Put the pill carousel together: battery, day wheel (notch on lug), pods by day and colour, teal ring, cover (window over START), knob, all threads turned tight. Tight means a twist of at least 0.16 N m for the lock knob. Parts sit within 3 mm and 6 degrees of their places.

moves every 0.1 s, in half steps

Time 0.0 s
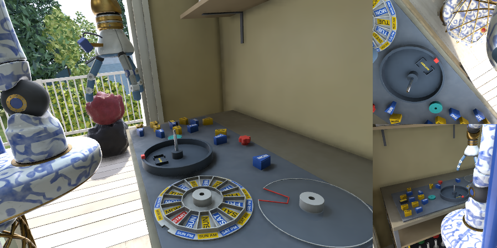C517 R459515390500600500438500579142t500418647i571541647m429541647e381430401

hold
R502502511500504500500t500506500i495497500m505497500
R504506526500512500500t500512500i490494500m510494500
R511514552500524500500t500511500i490494500m510494500
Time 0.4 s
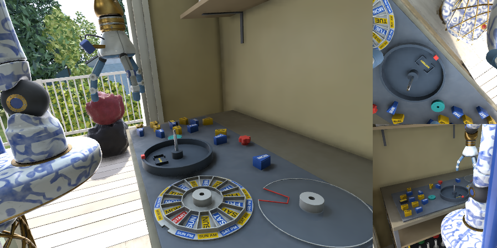C517 R460516395500600499444500583129t500427647i563536647m437536647e381430401

R519524578500536500500t500509499i491495499m509495499
R523532598500544500500t500506500i491495500m509495500
R523538606500546500500t500505500i490495500m510495500
R523542608502548500500t500506500i490494500m510494500
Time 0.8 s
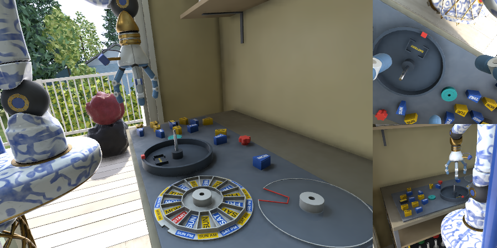C517 R464524416499600499474501597106t500436647i551530647m449530647e389430404

R525544608502550498500t500507500i490494500m510494500
R525546608502550498500t500508500i490494500m510494500
R525546608502548498500t500508500i490494500m510494500
R525546608502548498500t500508500i490494500m510494500
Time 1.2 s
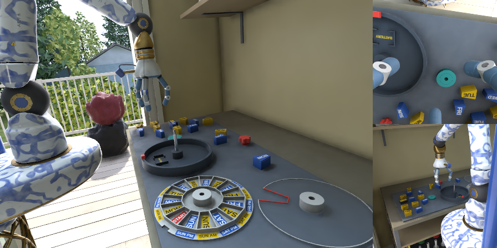C517 R469533437499600499507501600084t500445647i541524647m459524647e402431411

R525546608502550498500t500508500i496497500m504497500
R525546608502550498500t500508500i496498500m504498500
R524546610502548498500t500511500
R525546608502548498500t500503500i493496499m507496499
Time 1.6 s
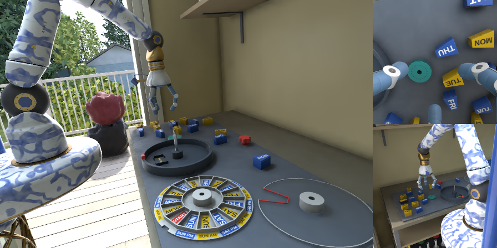C517 R474544465499600499548501588066t500457647i534520647m466520647e416437424

R525546608502550498500t500511498i483490495m517490495
R525546608502550498500t500503500i501500500m499500500
R527546609500548498500t500502500i506503501m494503501
R525542606500546498500
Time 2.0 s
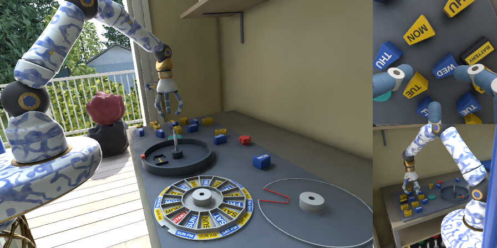C517 R479555489499600499577501564058t500461646i532518646m468518646e425448441

R524536602502546498500
R520526583502538498500
R514516555502526498500
R508508528502514498500
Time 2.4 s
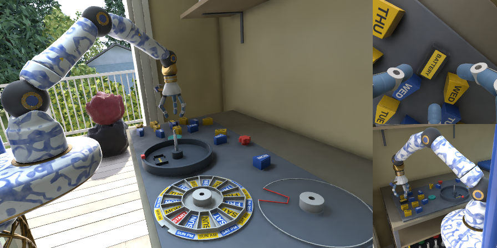C517 R482560505499600499591501542062t500461646i534519646m466519646e429460453

R504502511
hold
hold
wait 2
Rt500499500i491495500m509495500
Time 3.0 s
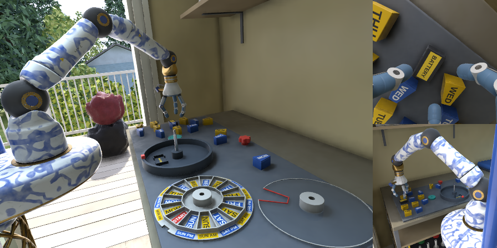C517 R482560505500600500591500542062t500461646i534519646m466519646e430461454

Ri492496501m508496501
Ri492496501m508496501
Ri491495500m509495500
Ri492495499m508495499
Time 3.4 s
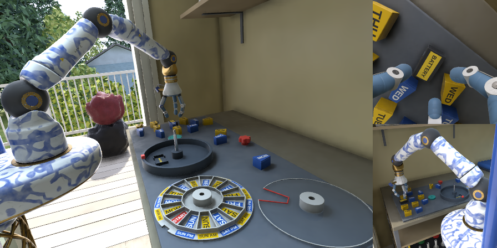C517 R482560505500600500591500542048t500460646i524514647m476514647e430461454

hold
hold
hold
hold
R500516502
